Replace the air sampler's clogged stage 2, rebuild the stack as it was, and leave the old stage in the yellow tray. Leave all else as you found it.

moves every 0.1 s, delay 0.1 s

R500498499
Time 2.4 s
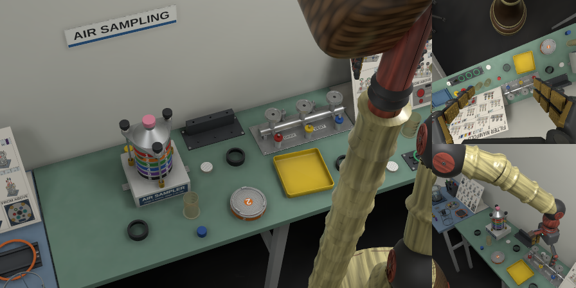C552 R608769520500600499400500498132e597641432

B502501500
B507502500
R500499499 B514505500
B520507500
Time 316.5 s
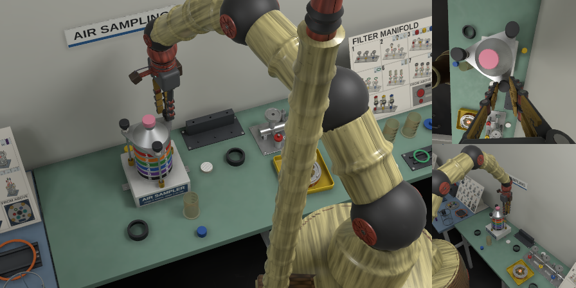C552 R467811527500600500458500591027e517674462

R501498499500555500500
R501498499501536500500
R501498499501515500500
hold
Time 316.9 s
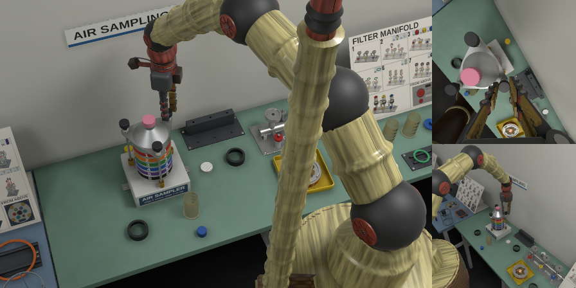C552 R466811527500600500518500598026e517674462

hold
R501498499500501500516
Re496502506
hold
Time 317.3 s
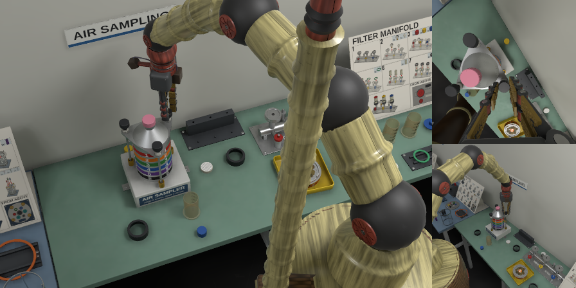C552 R466811527500600500519500598026e517674462

hold
hold
R502498498
hold
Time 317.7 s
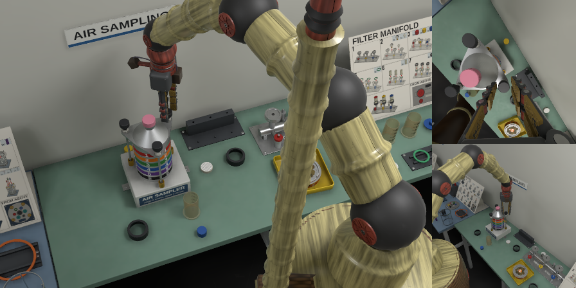C552 R466812527500600500520500598041e517674462

hold
hold
R501498499
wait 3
R501488499
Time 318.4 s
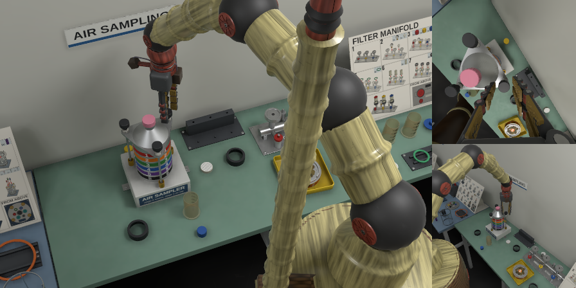C552 R466812527500600500520500598042e517674462

R501478498
R501473499500498501500
R501475498500494500500
R499473498500489500500
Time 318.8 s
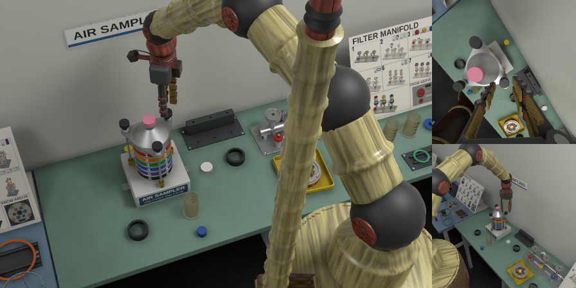C552 R466804526500600500518500598042e518669460

R495471497500484500500
R488472494500482500500
R482475491500481500500
R476484489500480499500
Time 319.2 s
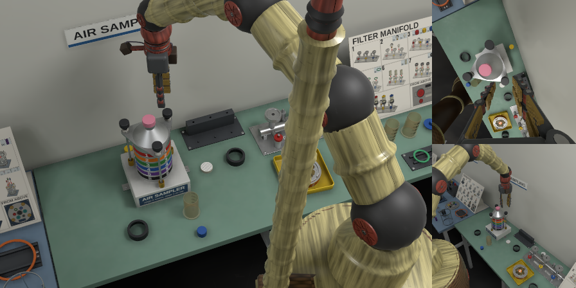C552 R463793525500600500495499600042e519664457

R472491489500480500500
R470499488500480500500
R471503488500481500500
R471506487500481500500
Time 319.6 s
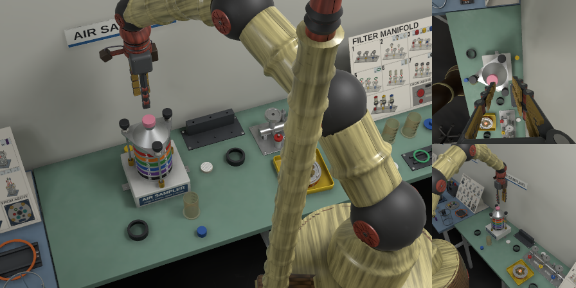C552 R450791521500600500467500594042e514665454

R473508488500481501500
R477512490500481501500
R483517492500482501500
R490519494500485500500
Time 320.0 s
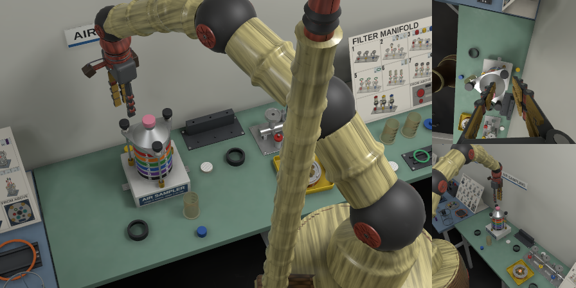C552 R439796517500600500442500582042e507671453

R496517497500489500500
R500518498500493501500
R501519499
R502518499
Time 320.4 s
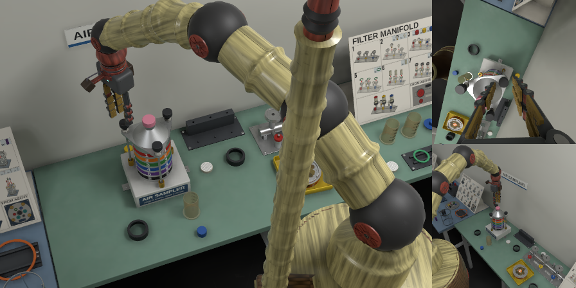C552 R437805516500600500431500572042e504678454

R501514499
hold
R501501498
hold
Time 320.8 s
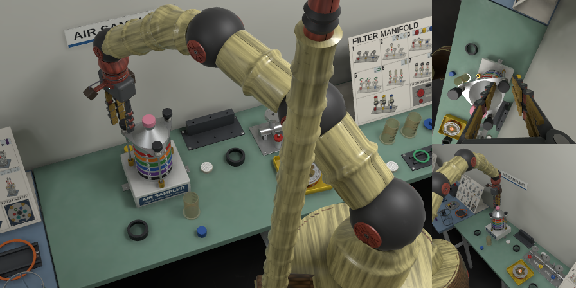C552 R437810516500600500431500572042e503682455

hold
R502498499501481500500
R502498499501461500500
R501498499500452500500
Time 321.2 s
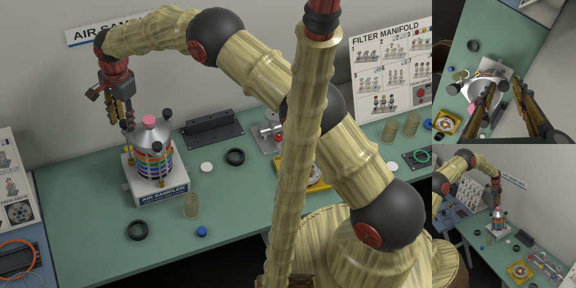C552 R437810516500600500419500559042e503682455

R501498499500452500500
R502498499500451500500
R502498498501451500500
R502497498501452500500
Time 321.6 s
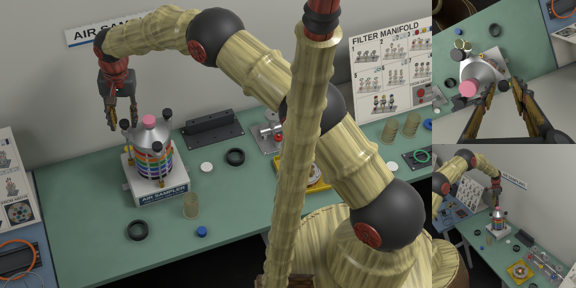C552 R437810516500600500400500493042e503682455

R501498498501452500500
R501498499500451500500
R501499499500454499500
R501498499500471500500
